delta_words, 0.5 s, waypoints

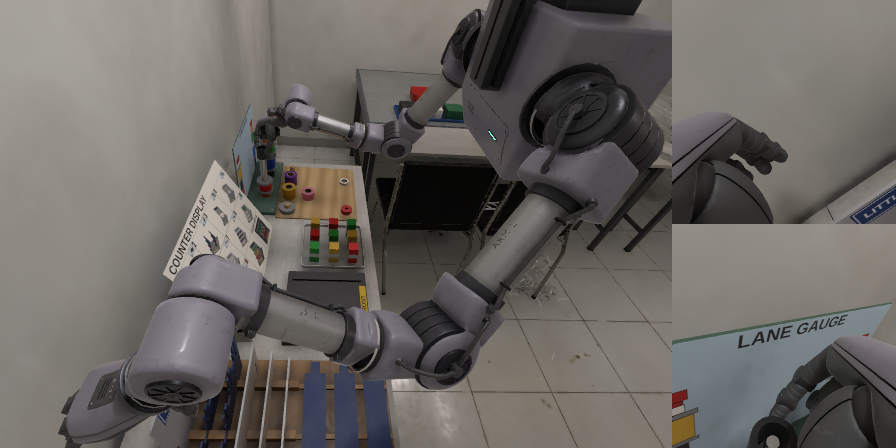R -209 598 1015, -25 94 -24, -65 2 76, 19, tips 14 21 124, 22 65 125, 5 45 63, -12 43 56, -28 40 50. L -218 486 158, 0 100 2, 100 0 2, 96, tips 15 12 123, 26 -105 124, 5 -106 125, -16 -106 122, -40 -102 103. Base. Camera 1633, 5 68 74, 100 -7 0

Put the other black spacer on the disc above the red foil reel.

R down 88 tipaway 0 close 15t502513497i499487496m500500500r500500500l500499501 L right 0 B500500500
